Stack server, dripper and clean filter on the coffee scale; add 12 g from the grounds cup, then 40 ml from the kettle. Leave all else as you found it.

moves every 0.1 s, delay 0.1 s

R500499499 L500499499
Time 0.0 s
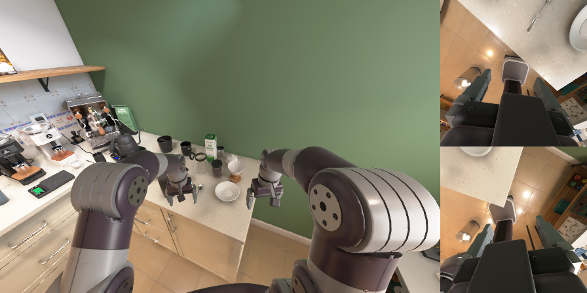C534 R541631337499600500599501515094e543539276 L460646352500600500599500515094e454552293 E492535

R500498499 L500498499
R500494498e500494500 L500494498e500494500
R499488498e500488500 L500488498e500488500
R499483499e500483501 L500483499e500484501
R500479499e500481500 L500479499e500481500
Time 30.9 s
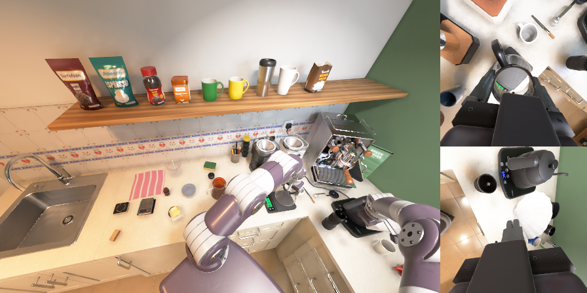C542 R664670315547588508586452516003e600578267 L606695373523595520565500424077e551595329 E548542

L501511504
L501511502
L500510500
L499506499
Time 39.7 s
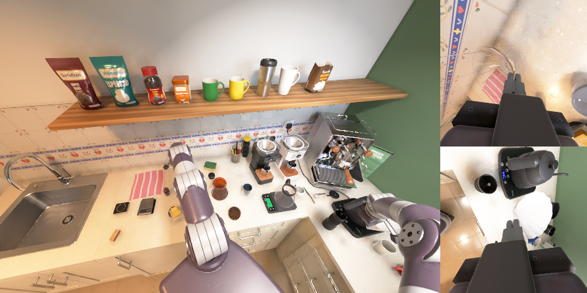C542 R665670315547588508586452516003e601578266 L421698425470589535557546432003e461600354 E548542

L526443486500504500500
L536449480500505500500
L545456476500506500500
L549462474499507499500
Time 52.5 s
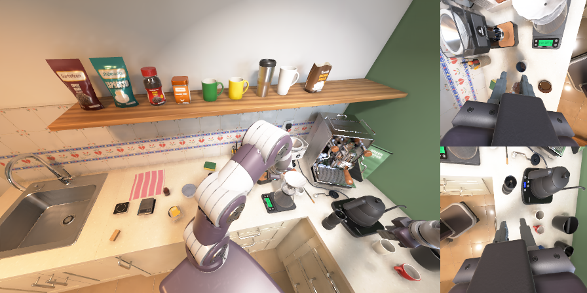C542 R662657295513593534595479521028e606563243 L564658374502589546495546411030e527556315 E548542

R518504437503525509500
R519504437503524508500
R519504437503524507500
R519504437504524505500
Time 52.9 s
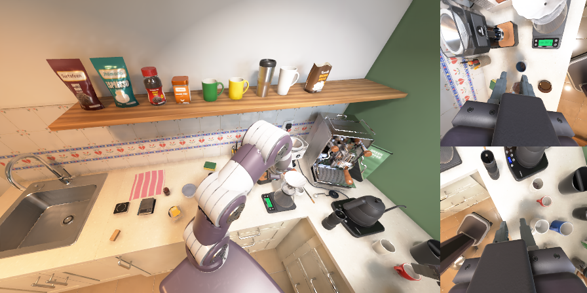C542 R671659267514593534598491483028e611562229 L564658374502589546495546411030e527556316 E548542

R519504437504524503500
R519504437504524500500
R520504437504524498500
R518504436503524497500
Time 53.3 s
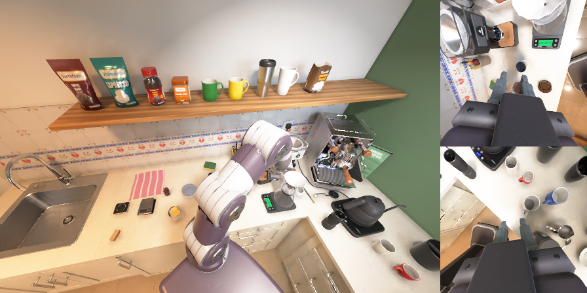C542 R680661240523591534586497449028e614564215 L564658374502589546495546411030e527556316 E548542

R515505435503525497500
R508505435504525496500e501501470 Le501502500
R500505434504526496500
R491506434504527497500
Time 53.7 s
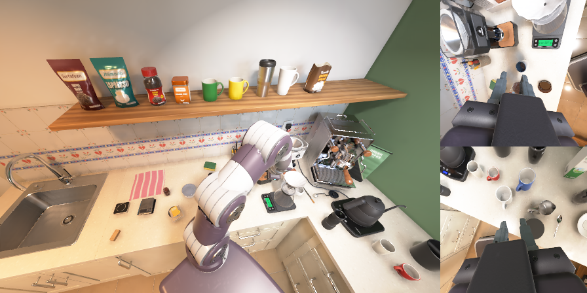C542 R686665208541587527557499418028e613565202 L564659374502589546495546411030e527557316 E548542

R483507436504526497500
R477507439504525497500
R474507442504525497500
R475507446504523498500
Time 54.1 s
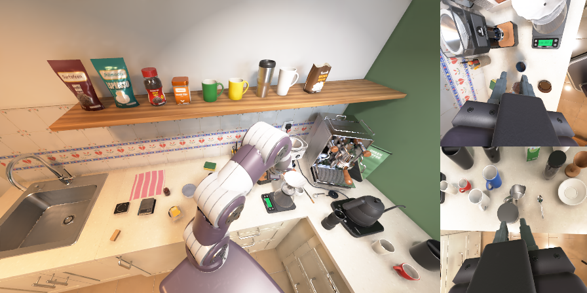C542 R678668182553584515522504402028e606566191 L564659374502589546495546411030e527557316 E548542

R477506452503520498500
R479505458502518499500
R482504464502516499500
R485503471502513499500
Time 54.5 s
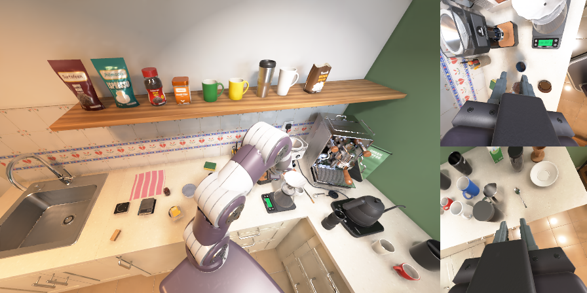C542 R669671163557582504494509401028e601568184 L564659374502589546495546411030e527557316 E548542

R487503477501510499500
R490501482501507499500
R493500488501505500500
R495500493500503500500
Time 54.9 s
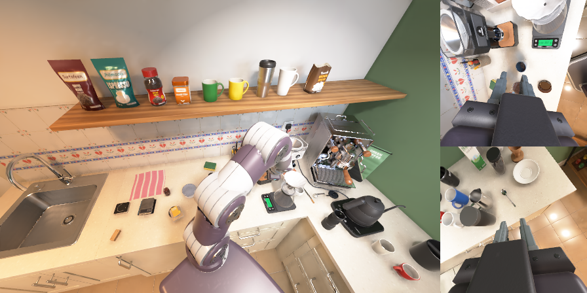C542 R666672155558581499484511402028e599569180 L564659374502589546495546411030e527557316 E548542

hold
hold
hold
hold
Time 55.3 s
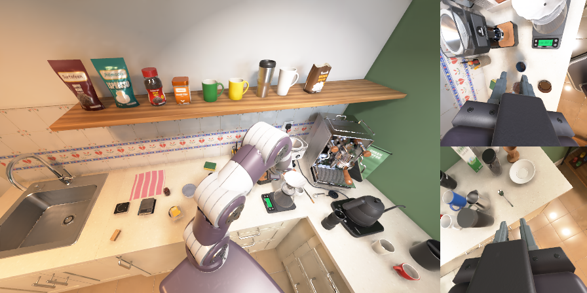C542 R665672154558581498482511402028e598569180 L564659374502589546495546411030e527557316 E548542

hold
R498498502
R497498502
hold
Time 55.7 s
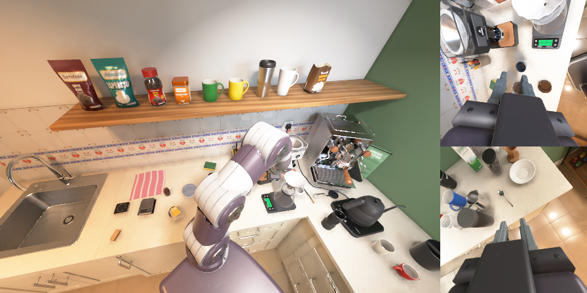C542 R665672154558581498482511402028e598569181 L564659374502589546495546411030e527557316 E548542

hold
hold
B499498503
B496488516
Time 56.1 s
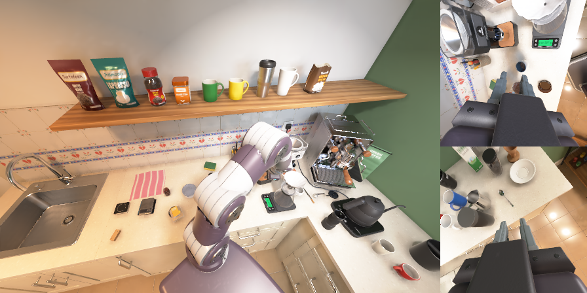C542 R665672154558581498482511402028e598569180 L564659374502589546495546411030e527557316 E548542

B493474533
L500498496 B490464547
B489460553
B489463548
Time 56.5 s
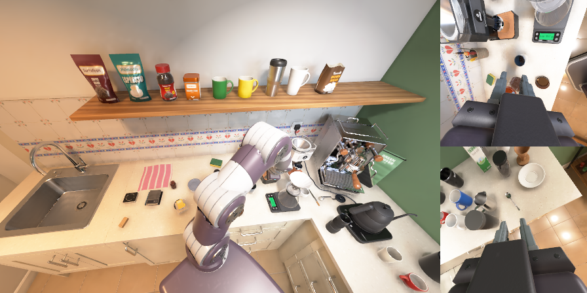C542 R665672154558581498482511402028e599569180 L564659374502589546495546411030e528557316 E548542

B492473535
B496487516
B499497504
B500500501
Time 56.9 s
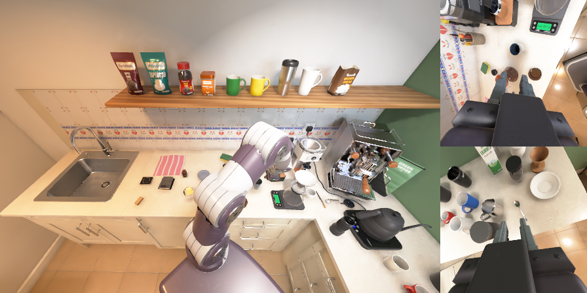C541 R664673156558582498482511402028e596569184 L563659376502588547495547412030e525557320 E548542

B500499503
B499497504
B499495505
B499494506
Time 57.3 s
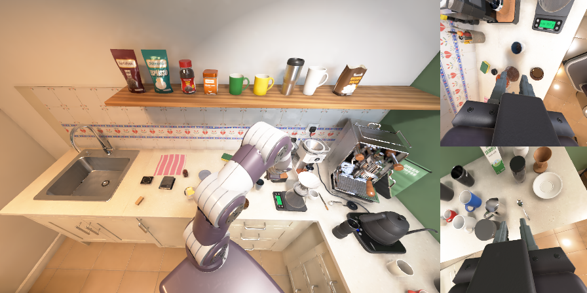C542 R665672154558581498482511402028e598569180 L564659374502589546495546411030e528557316 E548542

B498494508
R498498503 B497494509
B498493510
B498492510
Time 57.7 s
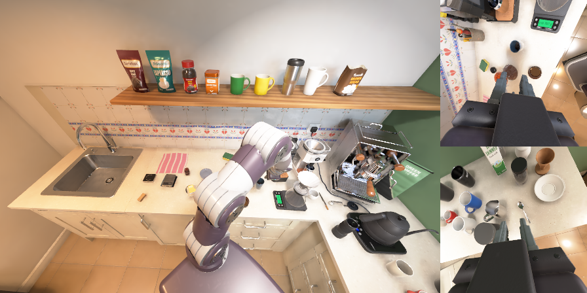C542 R665672154558581498482511402028e598569180 L564659374502589546495546411030e528557316 E548542

B497491511
B497491512
B497491512
B497490513
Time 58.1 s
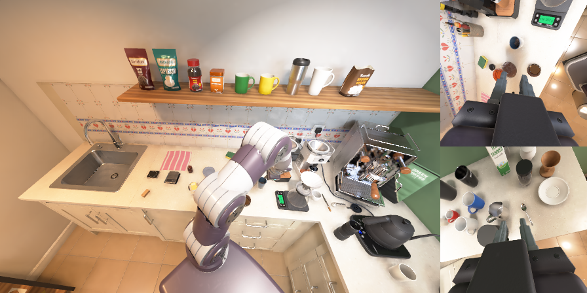C541 R665672154558581498482511402028e598569181 L564659374502589546495546411030e527557317 E548542

B497490513
B497490513
B497490513
B497490513
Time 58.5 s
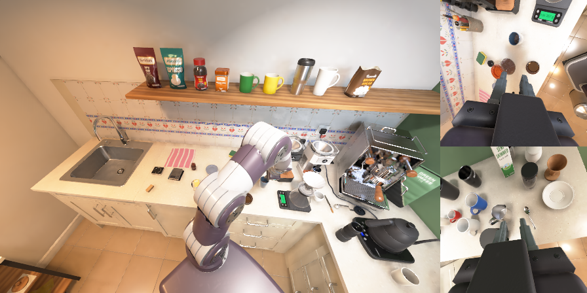C542 R665672154558581498482511402028e599569180 L564659374502589546495546411030e527557316 E548542

B497490513
B497491513
B497491512
B497491511
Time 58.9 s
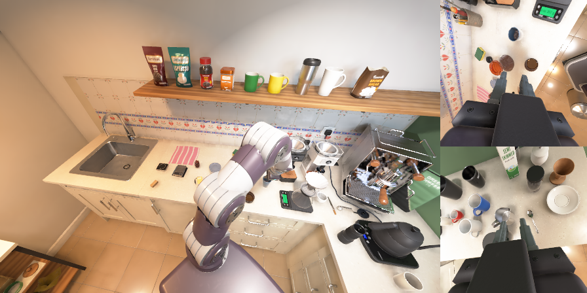C541 R665672154558581498482511402028e598569181 L564659374502589546495546411030e527557316 E548542

B497492511
B498493510
B498493509
B498494508
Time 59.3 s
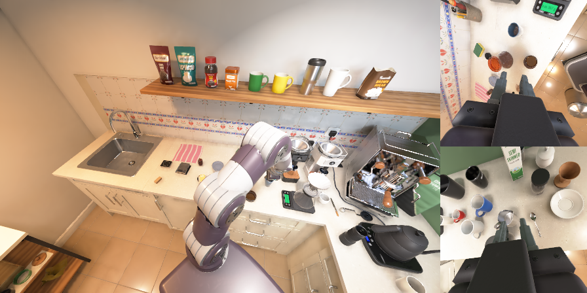C542 R665672154558581498482511402028e598569181 L564659374502589546495546411030e527557316 E548542

B498495507
B499496505
B499496504
B499497503
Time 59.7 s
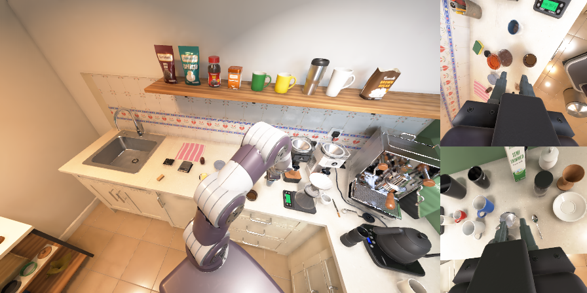C541 R665672154558581498482511402028e598569181 L564659374502589546495546411030e527557316 E548542

B499499502
hold
hold
B500499501
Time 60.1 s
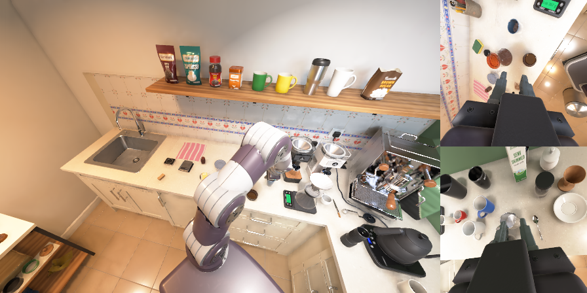C542 R665672154558581498482511402028e598569181 L564659374502589546495546411030e527557316 E548542

hold
B500499502
B500498502
B499498502
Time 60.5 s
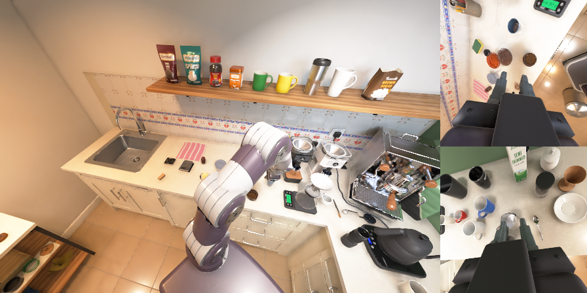C542 R665672154558581498482511402028e598569180 L564659374502589546495546411030e527557316 E548542

B499498503
B499497504
B499497504
B499497504
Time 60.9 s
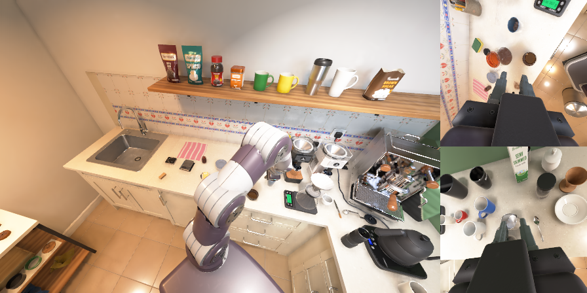C542 R665672154558581498482511402028e598569180 L564659374502589546495546411030e528557316 E548542

B499497504
B499496505
B499496505
B499496505
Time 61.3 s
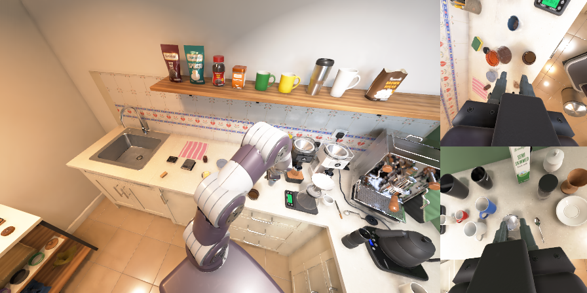C542 R665672154558581498482511402028e598569180 L564659374502589546495546411030e527557316 E548542

B499496505
B499496506
B498495506
B498495506
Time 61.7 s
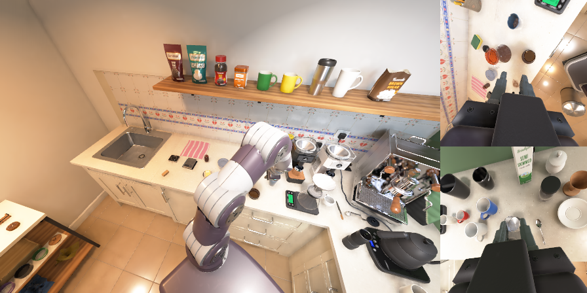C542 R665672154558581498482511402028e598569180 L564659374502589546495546411030e527557316 E548542

B498495507
B499495507
B501502497
hold
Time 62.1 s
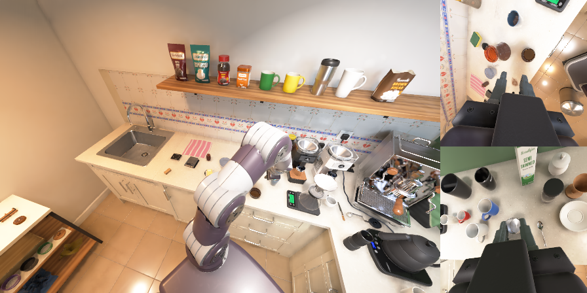C541 R665673155558581498482511402028e597569182 L564659375502589546495546412030e527557317 E548542

hold
hold
hold
hold
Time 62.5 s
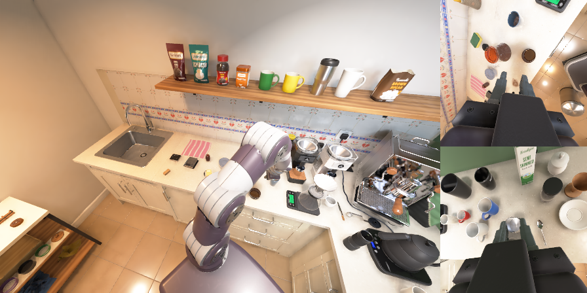C542 R665672154558581498482510402028e598569180 L564659374502589546495546411030e528557316 E548542

hold
hold
hold
hold
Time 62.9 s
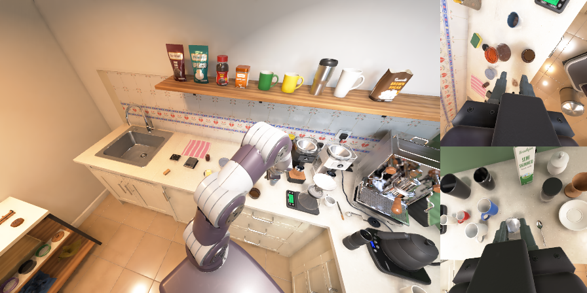C542 R665672154558581498482511402028e598569181 L564659374502589546495546411030e527557316 E548542

hold
hold
hold
hold
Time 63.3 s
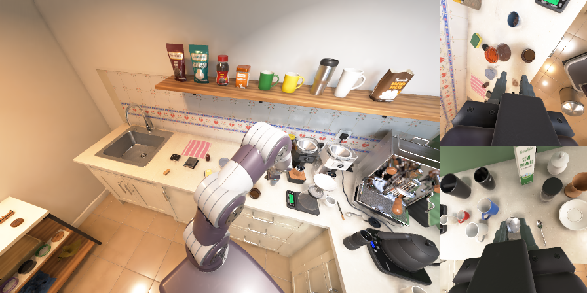C542 R665672154558581498482511402028e598569181 L564659374502589546495546411030e527557316 E548542

hold
B500501499
B501502497
B502504494
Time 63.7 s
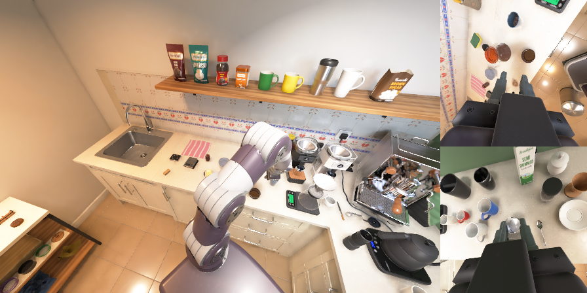C541 R665672154558581498482511402028e598569181 L564659374502589546495546411030e527557317 E548542

B502505493
B501504495
B499498502
B499496504
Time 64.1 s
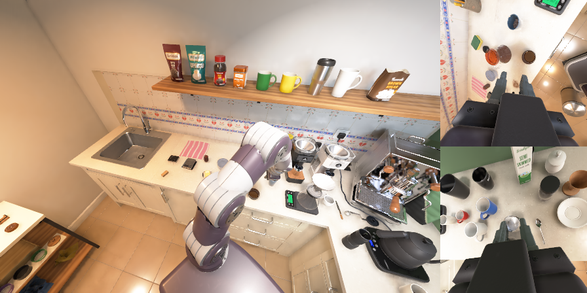C542 R665672154558581498482510402028e598569179 L564659374502589546495546411030e528557315 E548542

B499498503
hold
B499499502
B499498503
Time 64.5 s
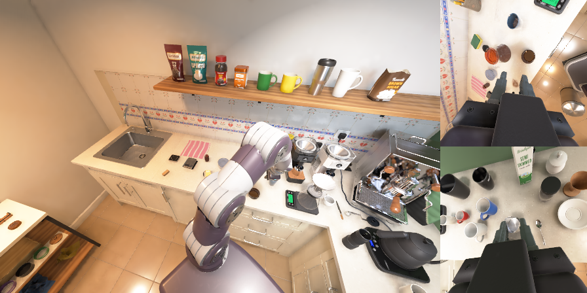C541 R665672155558581498482511402028e598569181 L564659374502589546495546412030e527557317 E548542

B499497503
B498497503
B498497504
B498497504
